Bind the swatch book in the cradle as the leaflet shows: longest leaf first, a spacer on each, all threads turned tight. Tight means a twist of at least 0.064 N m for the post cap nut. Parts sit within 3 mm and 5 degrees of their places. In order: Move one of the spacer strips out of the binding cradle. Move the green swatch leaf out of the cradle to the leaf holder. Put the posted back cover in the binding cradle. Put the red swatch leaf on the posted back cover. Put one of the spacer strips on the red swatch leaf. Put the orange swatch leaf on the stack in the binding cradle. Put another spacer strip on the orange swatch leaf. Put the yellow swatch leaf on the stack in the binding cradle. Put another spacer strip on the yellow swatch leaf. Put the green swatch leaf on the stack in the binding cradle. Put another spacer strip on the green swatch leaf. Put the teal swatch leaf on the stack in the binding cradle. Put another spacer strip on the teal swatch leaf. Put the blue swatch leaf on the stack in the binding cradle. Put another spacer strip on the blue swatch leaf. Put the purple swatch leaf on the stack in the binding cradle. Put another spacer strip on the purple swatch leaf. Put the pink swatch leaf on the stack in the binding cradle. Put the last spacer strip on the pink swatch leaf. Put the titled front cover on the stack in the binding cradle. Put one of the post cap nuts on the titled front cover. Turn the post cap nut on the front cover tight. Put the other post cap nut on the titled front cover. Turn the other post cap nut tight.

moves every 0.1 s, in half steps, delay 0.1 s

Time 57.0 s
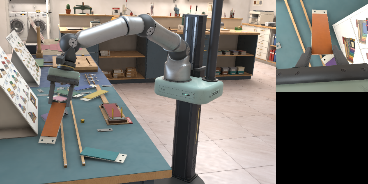C516 R431596528488592463401486498054e509527604

R496498527500496500500
R499498521500496500500
R496500516
R496502510
hold
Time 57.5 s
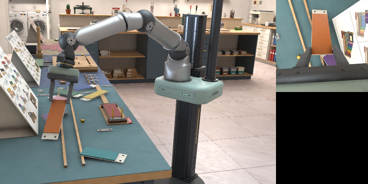C516 R430596533490592462401487494054e508523607

R500498503497500500500
R502496507489500500500
R500494511480500501500
R502496513476500499500
R510504515473496499500
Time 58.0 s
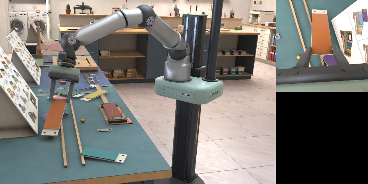C516 R430595535489588453401486496054e508518610

R520512519470490499500e484460546
R528520523470486499500
R532528522473484496500
R534528519474484498500
R534530516474484498500
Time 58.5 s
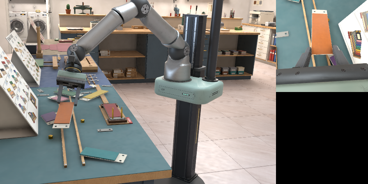C516 R437600541496572431402485489054e503509622

R531524513477484495500
R524520509482488496500
R514512505490494499500
hold
R500500500499498499500
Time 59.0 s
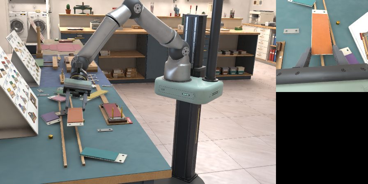C516 R443605543505560421403484482054e495510631

hold
R500500500500500500500
hold
hold
R500500511
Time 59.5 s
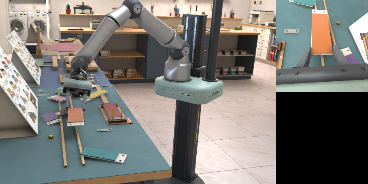C516 R443605543506560420403485482054e494510631

R501502531500498497500
R502504559501498493500
R504508586503496491500
R506508602503494491500
R506508607503494489500
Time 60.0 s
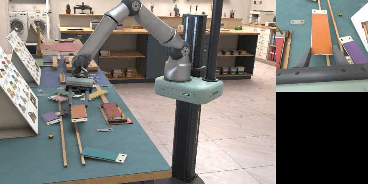C516 R444607559510561421403489479054e493507636

R506510610503496489500
R506510610504496490500
R507518595503494491500
R505532571501496493500
R501538542501498496500
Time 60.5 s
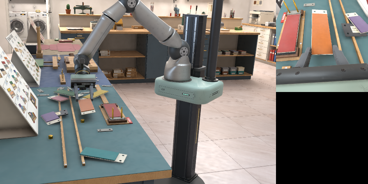C516 R446610586518561423403498475054e490504648

R500534517
R500522503
R500510500501500499511
hold
R500502500500500500500
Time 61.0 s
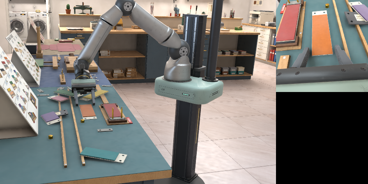C516 R446616590520561424403500475065e486508650

hold
hold
R503486494504500501500
R505470486513500504500
R513460460537498510500
R518462437560498515500
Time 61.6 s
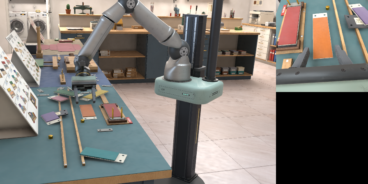C516 R446613588519568429403500475065e489505648

R521462423571500518500e603466400
R519466425574500521500e591492404
R516484427573500522500e576524393
R515508432567500522500
R510526454546500516500
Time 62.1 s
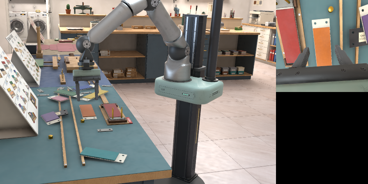C516 R452605568505599485403501474065e513500622

R504536482520500508500
R497526500
R500512500
hold
hold
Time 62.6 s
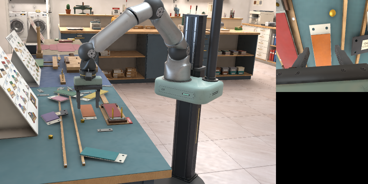C516 R453611564500600500403500474065e518509610

R501516499
R503532497
R501536499
R500530500
R501518501
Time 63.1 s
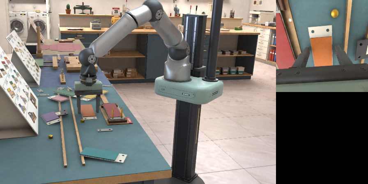C516 R453617564500600500403500474065e517511609

R500506500
R500502500500500500500
R500502500500500500486
hold
hold
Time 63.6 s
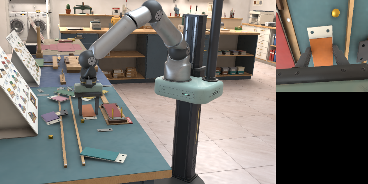C516 R453619564500600500403500474055e516512608

hold
R500502500500500500495
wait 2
R500486500
R500464500
R506432497
R518416495
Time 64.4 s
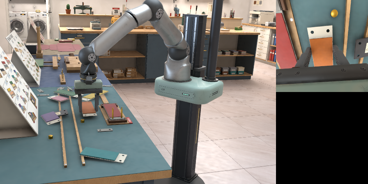C516 R453613564500600500403500474055e517510609

R553432487
R587464478501500499500
R601486472
R597496473501502499500
R573500481
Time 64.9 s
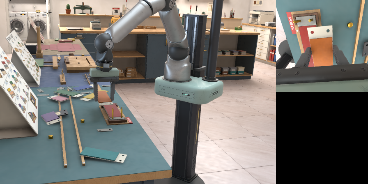C516 R472601559500600500403500474055e530500612

R546502486
R521502492
R507500498
hold
hold
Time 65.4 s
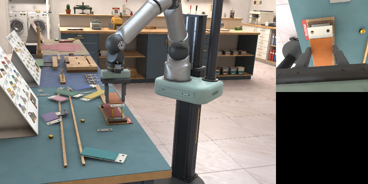C516 R481601556501600500403501475055e536497612

R500510500
R500518500499500501500
R500524500
R500526500
R499534499
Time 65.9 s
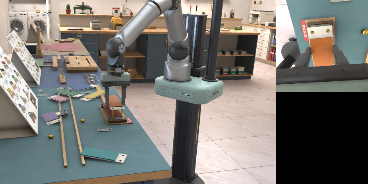C516 R481605556500600499403500475055e536498611

R500540500
R499538501
R499528501
R500514500
R501504499500500500510
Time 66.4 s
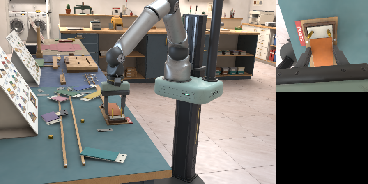C516 R481614556500600500403500475055e534502608

hold
R500500500
hold
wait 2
R500480500
R500456494
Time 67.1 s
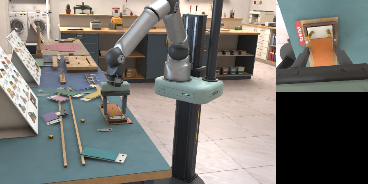C516 R481614556500600500403500475065e534503607

R494438469
R487436438
R479460406
R476492386501502501500
R476524386
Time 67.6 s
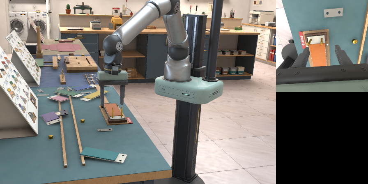C516 R478600543500600499403500475065e534505605

R479542403
R489550442
R495548479
R500528497
R499512499
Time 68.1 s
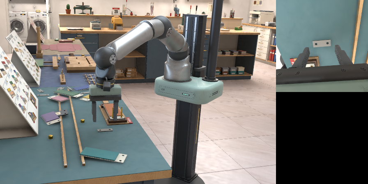C516 R474610523500600501403500476065e526529594

hold
hold
R501516501
R503530500
R501536499
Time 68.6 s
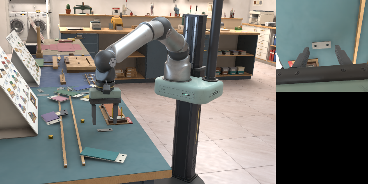C516 R474612523500600500403500476065e526530594

R500532500
R500518500
hold
R500502500500500500486
hold
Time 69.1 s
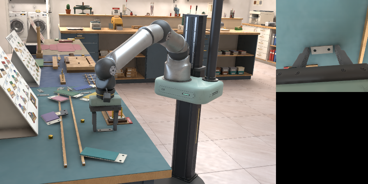C516 R474618523500600500403500476065e525532593

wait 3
R500502500500500500494
hold
hold
R500482500
R500456503
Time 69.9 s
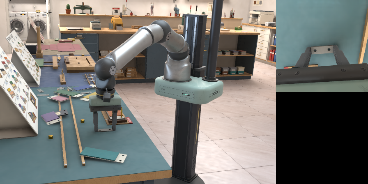C516 R474618523500600500403500476055e525532593

R506422517
R516408535
R531434566500498500500
R539474592
R536496584
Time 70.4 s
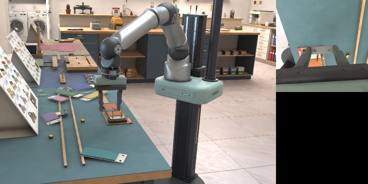C516 R479601534500600499403499475055e531515599

R527500559500498500500
R514502529
R505500510501500499500
R500500500
hold
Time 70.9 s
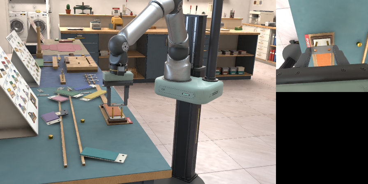C516 R484601545500600499403500474055e537502607

hold
R499508499499500501500
R499516499
R500522500
R500524500
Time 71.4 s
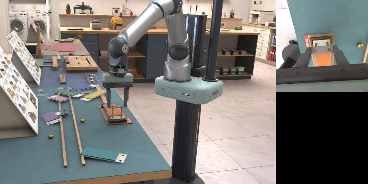C516 R484603545500600499403499474055e537503606

R500532500
R500540500
R500536500
R500526500
R500514500
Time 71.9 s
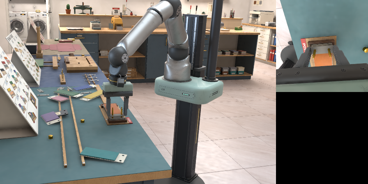C516 R484612545500600499403499474055e536506603

R500506500500500500510
hold
hold
hold
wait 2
R496484507500502500500
